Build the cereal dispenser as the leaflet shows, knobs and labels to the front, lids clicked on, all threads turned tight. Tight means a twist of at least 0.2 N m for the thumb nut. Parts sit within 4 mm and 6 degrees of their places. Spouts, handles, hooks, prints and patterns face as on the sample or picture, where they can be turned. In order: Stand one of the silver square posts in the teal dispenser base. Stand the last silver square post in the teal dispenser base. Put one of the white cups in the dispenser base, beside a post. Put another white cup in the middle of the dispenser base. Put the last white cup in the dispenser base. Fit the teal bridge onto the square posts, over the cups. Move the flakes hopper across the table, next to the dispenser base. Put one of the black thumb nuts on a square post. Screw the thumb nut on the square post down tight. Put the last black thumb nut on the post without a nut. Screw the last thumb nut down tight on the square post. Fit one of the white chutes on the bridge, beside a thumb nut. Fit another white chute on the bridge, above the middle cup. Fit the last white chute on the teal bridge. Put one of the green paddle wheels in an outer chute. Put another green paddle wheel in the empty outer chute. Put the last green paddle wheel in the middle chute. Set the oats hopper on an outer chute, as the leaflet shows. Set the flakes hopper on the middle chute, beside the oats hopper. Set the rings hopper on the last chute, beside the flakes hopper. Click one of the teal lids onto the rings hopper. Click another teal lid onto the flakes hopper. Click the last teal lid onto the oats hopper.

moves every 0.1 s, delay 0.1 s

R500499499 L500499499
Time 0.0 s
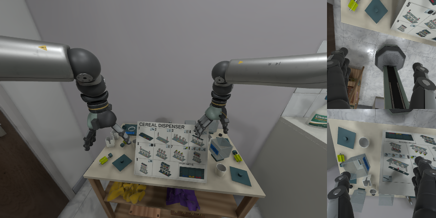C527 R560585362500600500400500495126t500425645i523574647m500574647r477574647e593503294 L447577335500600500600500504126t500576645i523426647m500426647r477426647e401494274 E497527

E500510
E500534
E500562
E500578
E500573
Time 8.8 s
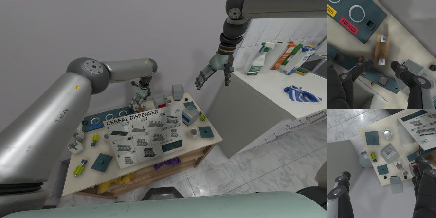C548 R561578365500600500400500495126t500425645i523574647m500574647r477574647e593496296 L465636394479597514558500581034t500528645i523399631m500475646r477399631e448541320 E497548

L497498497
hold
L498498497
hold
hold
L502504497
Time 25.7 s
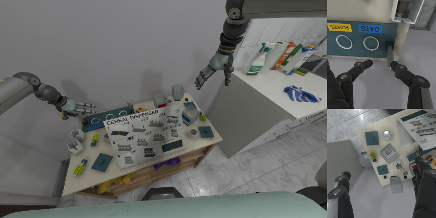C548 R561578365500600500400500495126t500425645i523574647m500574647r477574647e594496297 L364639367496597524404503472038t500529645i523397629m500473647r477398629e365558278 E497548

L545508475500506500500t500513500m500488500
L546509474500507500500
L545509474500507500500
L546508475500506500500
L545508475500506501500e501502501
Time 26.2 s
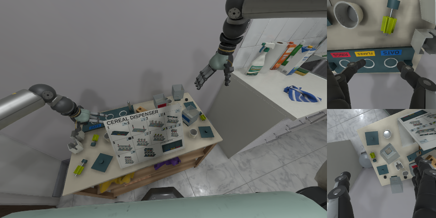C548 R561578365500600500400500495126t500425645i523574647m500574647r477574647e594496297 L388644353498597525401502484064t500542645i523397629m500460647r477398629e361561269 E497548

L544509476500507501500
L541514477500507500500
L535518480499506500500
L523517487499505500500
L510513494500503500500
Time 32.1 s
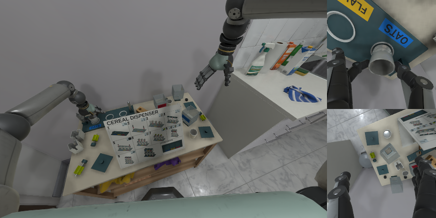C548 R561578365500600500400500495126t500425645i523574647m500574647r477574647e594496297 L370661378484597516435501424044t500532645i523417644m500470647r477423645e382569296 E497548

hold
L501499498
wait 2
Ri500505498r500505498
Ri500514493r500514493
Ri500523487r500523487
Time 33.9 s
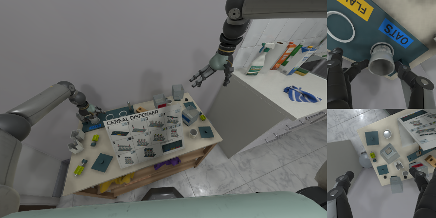C548 R561578365500600500400500495112t500434645i523602629m500564647r477602629e594496297 L370661378484597516435501424047t500534645i523418644m500468647r477423645e381570296 E497548

Rt500507499m500489499 Lt500503500i500498499m500497500r500494497
Rt500506499m500489499 Lt500507500i500492496m500492500r500489494
Rt500506500m500490500 Li500487492m500494500r500483491
Rt500507500m500489500 Lt500504500i500488492r500487492
Rt500508500m500494500 Li500491493r500489493
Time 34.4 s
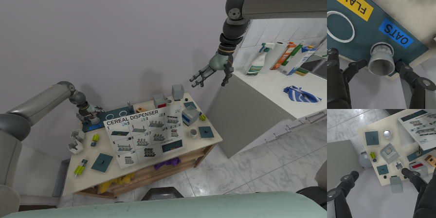C548 R561578365500600500400500495086t500443645i523602629m500548646r477602629e594496297 L370661378484597516435501424059t500539645i523409639m500462647r477409638e382570296 E497548

Rt500509500m500495500 Li500493494r500491493
Rt500509500 Li500493494
Rt500499500 Li500494495r500496496
Rt500506500i500498502m500484498r500498502
Rt500499500i500500499m500499500r500500499
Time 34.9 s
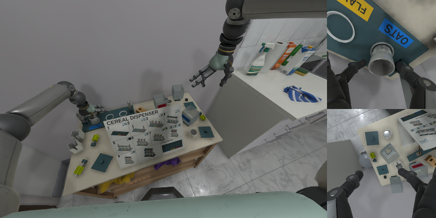C548 R561578365500600500400500495072t500451645i523602629m500541647r477602629e594496297 L370661378484597516435501424060t500540645i523399630m500462647r477399630e381570296 E497548

Rt500503499 Li500499499
Rt500503500
R501500498500499500500t500504499i500502498m500504500r500502498 L501497499
R500502496500496501500t500503500i500502498r500502498 L501492499
R499506493501491502500 L501484498
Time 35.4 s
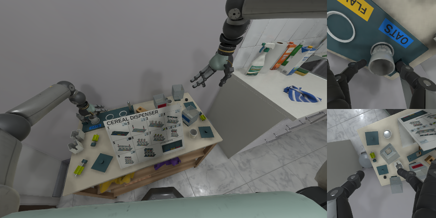C548 R561578365500600500400500494067t500456645i523599633m500541646r477599633e594496297 L370661378484597516435501424060t500540645i523398629m500462647r477398629e382570296 E497548

R499519487501486503500 L505471496498499498500
R498532481502482504500i500502498r500502498 L510462492495499495500e503479508
R497542479502479504500r500505496e528526501 L521461486494500493500e501474506
R496545479502478505500e530535504 L530464480493500492500e498474502
R496547480503477505500i500503498e528538505 L533468478493500492500e498472501
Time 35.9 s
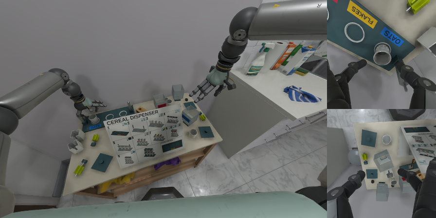C548 R559594357494600501407495464067t500457645i523597634m500541646r477598633e605503295 L377644374491599509435501424060t500540645i523398629m500462647r477398629e380561296 E497548

R496548483504477504500e524539505 L531472479493500493500e500470501
R495549486504477504500i500504497r500502498e518537506 L523479483495499495500e501475502
R495548488504478504500i500505496e514537506 L515488488496499496500e503485502
R494548490504478504500e510535506 L507494494
R494549491505478504500r500503498e507531505
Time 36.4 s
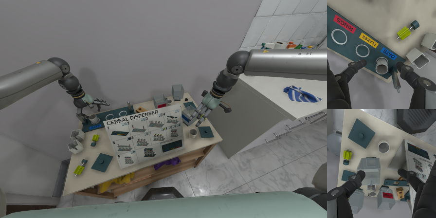C548 R556620350485599504431492428067t500457645i523601631m500541646r477601631e617523297 L389633366501600500436500424060t500540645i523397629m500462647r477398629e377548295 E497548

R495549492505478504500e507531504
R495549492506478504500r500502498e504532505
R495546493506479504500
R495541494505482503500e500526505
R497530496504487502500e500525503
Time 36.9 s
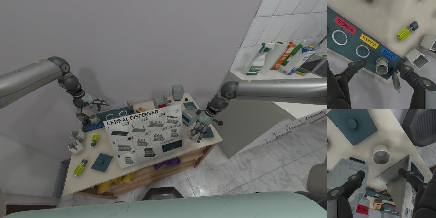C548 R553647346477597505466497406067t500457645i523603629m500541646r477603629e620540299 L389633366501600500436500424060t500540645i523397629m500462647r477398629e377548295 E497548

R498519498503491501500
R499508499502496501500
hold
hold
hold
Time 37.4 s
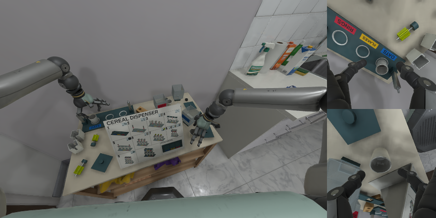C548 R552654346475597506477500403067t500457645i523603629m500541646r477603629e620547300 L389633366501600500435500424060t500540645i523397629m500462647r477398629e378548295 E497548

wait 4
R501498498
hold
R500499499
hold
R500502499
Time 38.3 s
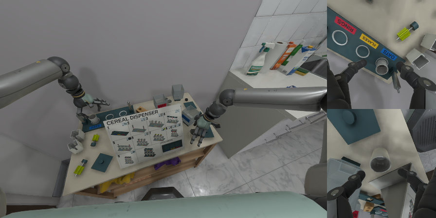C548 R552654346475597506476500403067t500457645i523603629m500541646r477603629e620546300 L389633366501600500435500424060t500540645i523397629m500462647r477398629e378548295 E497548

R500505499
R500511499t500503500m500496500
R501516500t500505500m500495500
R501517500m500495500
R500513499t500505500m500495500
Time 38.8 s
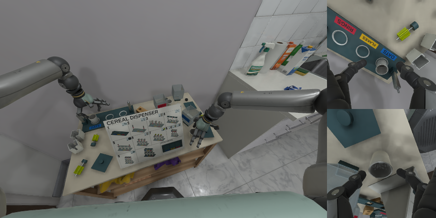C548 R552660346475597506476500403061t500459645i523603629m500538646r477603629e620549301 L389633366501600500435500424060t500540645i523397629m500462647r477398629e378548295 E497548

R500507499t500505500m500495500
Rt500505500m500495500
Rt500505500m500495500
Rt500505500m500495500
Rt500501500m500495500
Rt500504499i500499501m500494499r500498501
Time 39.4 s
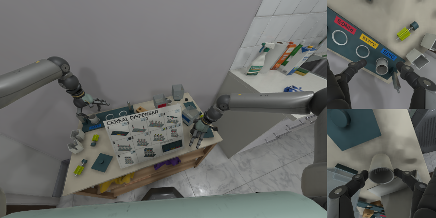C548 R552662346475597506477500403048t500466645i523603629m500531647r477603629e619551302 L389633366501600500436500424060t500540645i523397629m500462647r477398629e378548295 E497548

Rt500508498i500496504m500487497r500494505
R500496499t500513497i500494505m500482495r500494505
R500490499i500494505r500494505
R501479500500501500500t500513497i500494505m500482495r500494505
R502466501500504500500i500494505r500493505
R506458507500507499500i500493505r500493504
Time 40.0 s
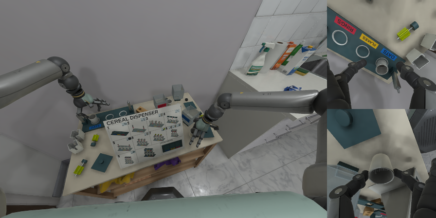C548 R552658346475597506476500403045t500467645i523596634m500530646r477595635e620549300 L389633366501600500435500424060t500540645i523397629m500462647r477398629e377548295 E497548

R513456514500508499500r500493504e503479494
R519459521500509500500r500493504e504480493
R523464525500509500500i500496502r500493504
R525467529500509500500i500496503r500493504
R526469530500508500500i500495503r500494503
